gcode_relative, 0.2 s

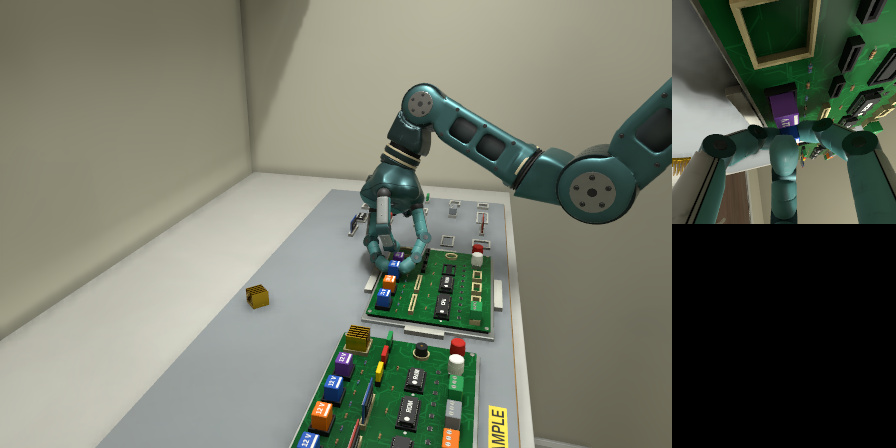R 490 -144 50, 7 67 -74, -60 62 50, 17, tips 0 -9 150, 18 11 153, 17 -10 115. Base. Camera 560 524 388, 1 -92 -38, -100 -1 0

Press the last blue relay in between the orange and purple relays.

G91 G1 X0.3 Y-0.8 Z-1.0 A0.0 B0.0 C0.0 S1.9
